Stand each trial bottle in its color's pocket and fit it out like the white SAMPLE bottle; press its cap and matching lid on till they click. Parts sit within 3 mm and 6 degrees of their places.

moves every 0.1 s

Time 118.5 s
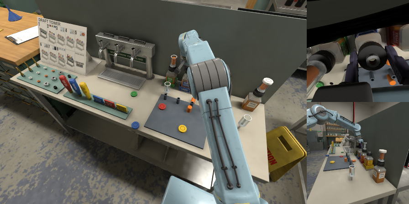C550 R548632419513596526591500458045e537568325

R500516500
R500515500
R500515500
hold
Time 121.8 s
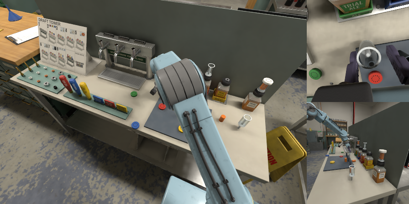C550 R518648402514593534592500461047e516560312

R503520507
R502514505501500500474
R502507502
R502502500
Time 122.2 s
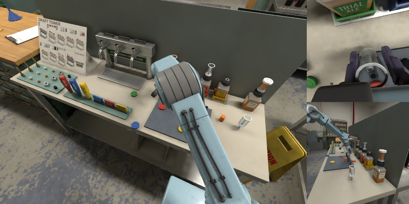C550 R519653403514593534592500461034e516564315

hold
hold
hold
hold
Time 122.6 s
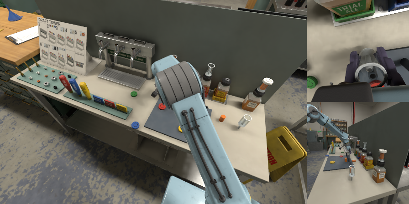C550 R519653403514593534592500461032e516564315

hold
R500491500
R500482500
R502472501e501489492
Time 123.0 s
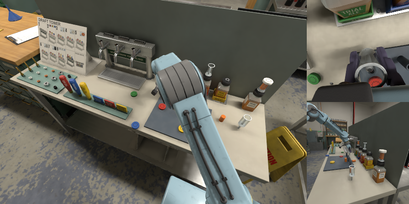C550 R519648403514593535592500461032e517562314

R504467502
R510460504
R517457508500501500500
R523457512
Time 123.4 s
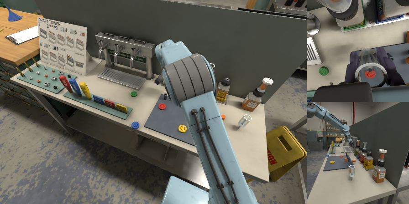C550 R525631406515593535592500461032e520556311

R527461514500501500500
R532465516500502500500
R536470518
R537478520
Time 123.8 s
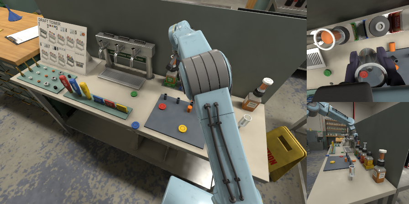C550 R539616413515593534591500459032e529555314

R537484520500501500500
R528494515
R519503510
R510507505
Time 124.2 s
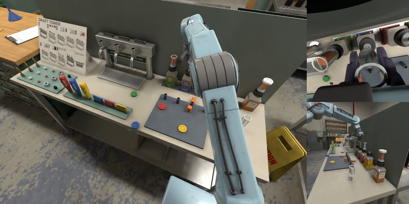C550 R550614419515593534591500458032e537560320

R505506502
hold
R500501500
hold
hold
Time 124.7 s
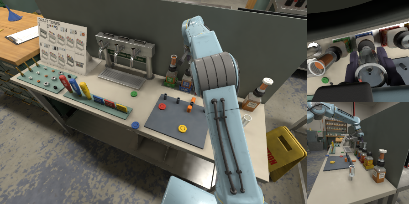C550 R551616419515593534591500458032e538560320

R499503500
R499506500
R499508500
R500509500
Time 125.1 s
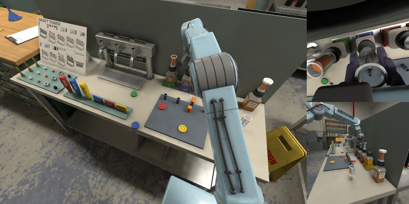C550 R550618419515593534591500458032e538561320

R500515500
R500520500
R500519500
R500515500
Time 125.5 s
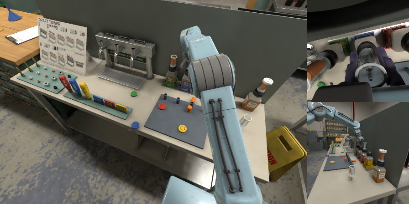C550 R551626419515593534591500458032e537562321

R499509500
hold
hold
R500501500
R500501500500500500510
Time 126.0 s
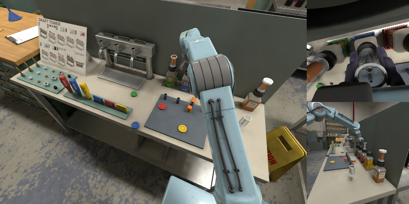C550 R550627419516593534591500458032e537563322

R500501500500500500508
hold
hold
R500498500
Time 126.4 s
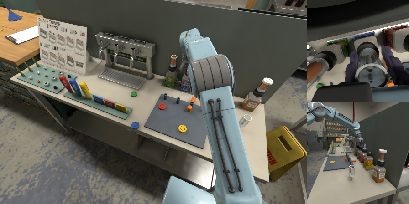C550 R550627419516593534591500458040e537563322

R498489497
R495479493
R493467488
R494461484500501500508
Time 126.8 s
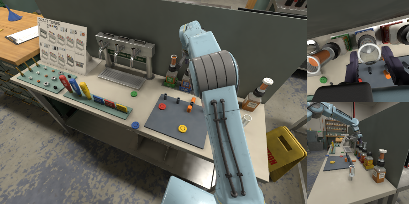C550 R548619416516593534591500458040e536558318

R505467474498502501500
R516479465496502502500
R527493461496502502500
R532503459496503502500
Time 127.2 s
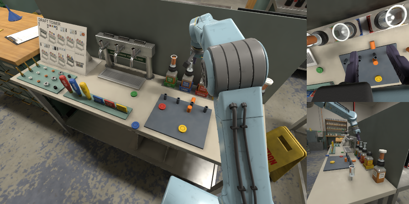C550 R556610400515594530589500455048e539545307

R534509459496503502500
R534512460496503502500
R534514461495503502500
R534515461495503502500e512488485
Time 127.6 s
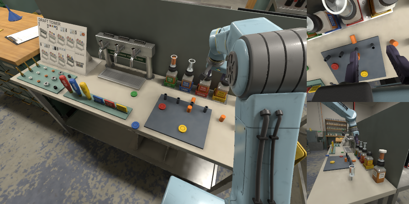C550 R571615383513596523587500451048e545537297

R534516463496503502500
R533517463496503502500
R534518463496503502500
R533519463495503502500
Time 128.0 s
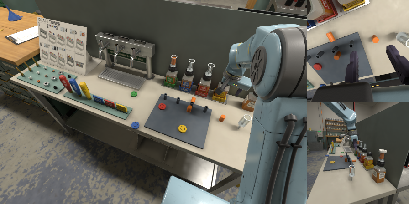C550 R583622368511598518585500448048e552532292

R533520464496503502500
R534521465496503502500
R532522466496503503500
R529523468496503502500
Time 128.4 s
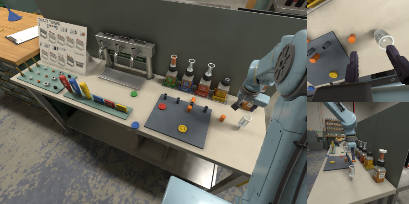C550 R598631353508599512583500444048e560531290

R523522475497502502500
R515518484498502501500
R508511492
R502503497499500500500
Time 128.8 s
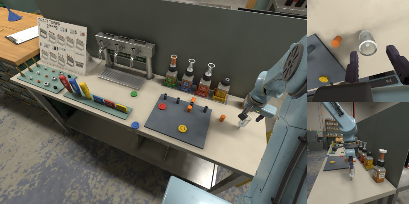C550 R605638345506599508581500442048e565533292

hold
R500500501
hold
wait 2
R500500501
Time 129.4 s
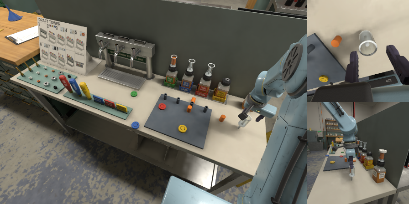C550 R605638345506600508581500442048e565533292

hold
hold
hold
R500510500
R501520501
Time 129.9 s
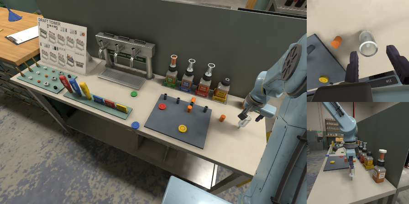C550 R605640346506599508581500442048e566534293

R502527502
R502528502
R502524501
R501518501500500500473
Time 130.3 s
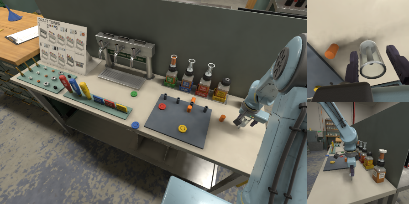C550 R606651346506600508581500442048e569539300

R501509500
R501503499
hold
hold
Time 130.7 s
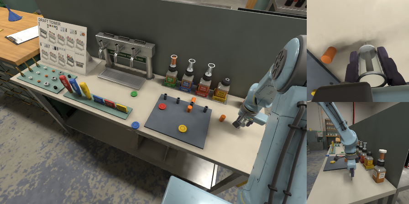C550 R606653346506600508581500442033e570540301

hold
R500492500
R500482501
R499473505
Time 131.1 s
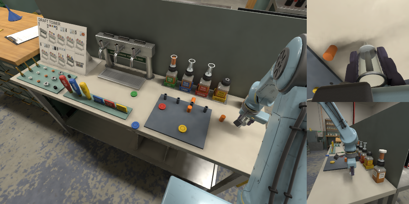C550 R606650346506600508581500442032e569538299

R498469512
R496466522500499500500
R494465531
R493467537500499500500
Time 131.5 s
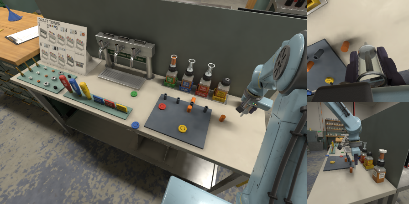C550 R604635355506599508582500443032e565536296

R492470539500499500500
R491472541500498501500
R491474543
R492477544501499500500e495517522
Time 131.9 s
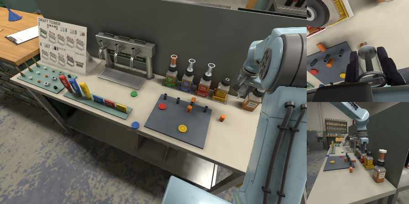C550 R601623373505600508583500444032e563540302

R491479544501499500500
R490481544
R492485542500499500500
R494494533
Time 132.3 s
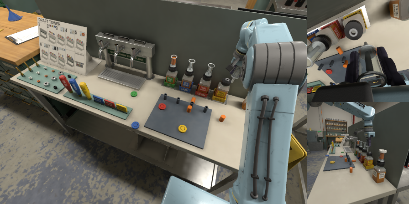C550 R597614392505600508584500446032e562550313

R496502522
R498505512
R499504505
hold
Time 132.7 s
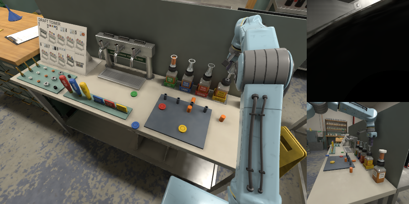C550 R596616398505600508584500446032e563556318

R500501501
hold
R500500500500499500500
hold
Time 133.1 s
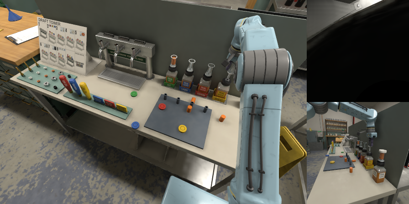C550 R596616398505600508584500446032e563556318

hold
R501503500
R501506500
R501508500
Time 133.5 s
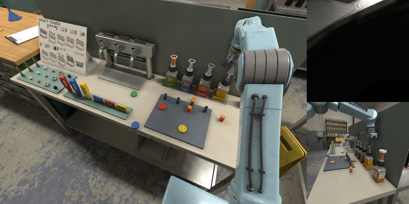C550 R596617398505600509585500447032e564556318

R500510500
R500515500
R500520500
R500519500
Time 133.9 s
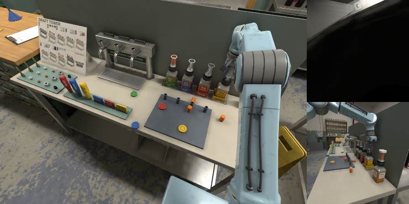C550 R596623398505600508585500447032e564557319

R500515500
R500508499
R500503500
hold
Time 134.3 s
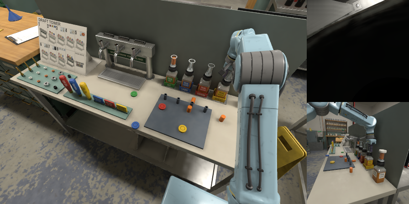C550 R596627398505600508584500446032e563558320

hold
R500501500500500500510
R500501500500500500509
hold
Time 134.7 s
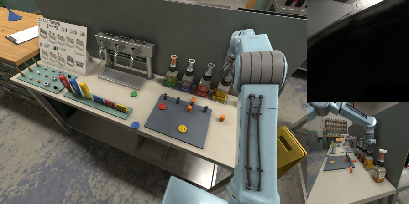C550 R596628398505600508584500446041e563558320

hold
R499494500
R498485500
R497474499
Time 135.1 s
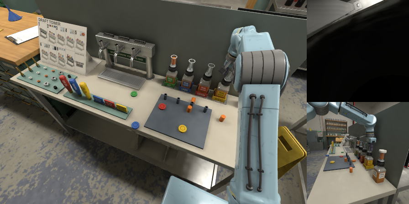C550 R596623398505600508584500446041e563557319

R497465497
R496463489500500500496
R495470477
R494486466500501500500
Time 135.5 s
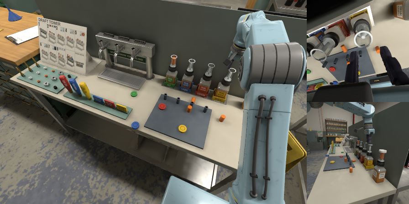C550 R594610391505599509584500446037e562549313

R494505459
R493520457
R493528460
R494533463
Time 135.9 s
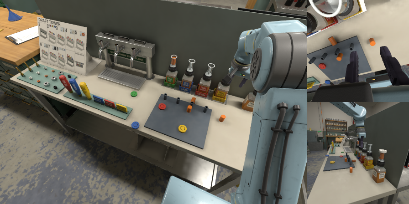C550 R591619373505599509584500446037e558538300

R495535466500501500500
R496538470
R496541474e496501502
R497543479
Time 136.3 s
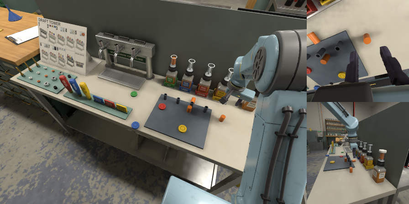C550 R589634362505599509583501445037e557536297

R497543484
R499539489499501500500
R499531495
R499520498
